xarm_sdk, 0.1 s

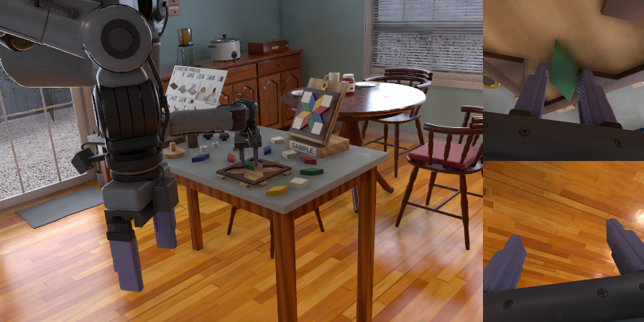R 356 -448 280, 0 0 -100, 0 100 0, 94. L 197 594 32, -6 22 -97, -96 -27 0, 37. Base. Camera 646 -936 607, -28 90 -34, 96 28 -7
right.set_servo_cartesian([356.2, -448.3, 279.9, -180.0, 0.0, 180.0])
right.set_gripper_position(850)
left.set_servo_cartesian([197.1, 594.0, 32.4, -180.0, 13.3, -74.5])
left.set_gripper_position(334)
base.move(0.0, 0.0, 0.0)

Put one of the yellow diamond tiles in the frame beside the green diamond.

left.set_servo_cartesian([196.4, 595.3, 37.4, -180.0, 13.3, -74.5])
left.set_gripper_position(406)
base.move(0.1, 0.0, 0.0)
